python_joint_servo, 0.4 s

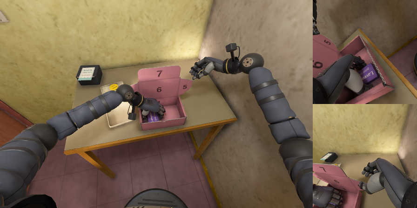R joints 43 32 -27 83 75 -62 26, 638 -136 1010, -12 72 -69, 99 15 -1, 23, tips 15 28 124, 21 66 125, 4 65 125, -12 66 121, -28 68 109. L joints 44 30 -62 87 73 -56 -37, 512 44 820, 1 -3 -100, -22 98 -3, 62, tips 15 -8 124, 21 -85 125, 4 -85 125, -12 -86 122, -27 -88 109. Torso joints 738. Base. Head 3 52. Camera 125 5 1442, 61 4 -79, 6 -100 0
right.servo_j([0.747, 0.555, -0.479, 1.446, 1.312, -1.088, 0.447])
right.gripper.move(0.023)
right.move_thumb(0.015, 0.028, 0.124)
right.move_index(0.021, 0.066, 0.125)
right.move_middle(0.004, 0.065, 0.125)
right.move_ring(-0.012, 0.066, 0.121)
right.move_little(-0.028, 0.068, 0.109)
left.servo_j([0.771, 0.518, -1.087, 1.513, 1.280, -0.975, -0.644])
left.gripper.move(0.062)
left.move_thumb(0.015, -0.008, 0.124)
left.move_index(0.021, -0.085, 0.125)
left.move_middle(0.004, -0.085, 0.125)
left.move_ring(-0.012, -0.086, 0.122)
left.move_little(-0.027, -0.088, 0.109)
torso.move(0.738)
base.move(0.000, 0.000, 0.000)
head.move(0.061, 0.916)

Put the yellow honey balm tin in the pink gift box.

right.servo_j([0.747, 0.555, -0.480, 1.447, 1.312, -1.088, 0.448])
left.servo_j([0.843, 0.582, -1.042, 1.682, 1.287, -1.083, -0.505])
left.gripper.move(0.067)
left.move_thumb(0.015, -0.005, 0.124)
left.move_index(0.021, -0.089, 0.125)
left.move_middle(0.004, -0.089, 0.125)
left.move_ring(-0.012, -0.089, 0.122)
